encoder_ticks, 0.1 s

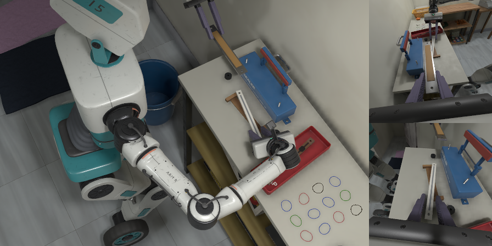R joints 82 72 -84 89 -49 74 -76, 469 -279 30, 5 71 -71, 100 -6 0, 32. L joints 79 56 -66 106 117 -65 144, 468 88 127, 10 -76 -64, -99 -13 0, 32. Torso joints 263. Base. Camera -54 -970 1620, 17 45 -88, 93 -37 -1
2978,2867,1095,3061,1490,2893,1178,32,2949,2681,1300,3251,3376,1311,3681,32,263,0,0,2048

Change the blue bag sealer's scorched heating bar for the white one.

2978,2867,1095,3061,1490,2893,1179,0,2948,2682,1301,3252,3377,1313,3680,0,263,0,0,2048
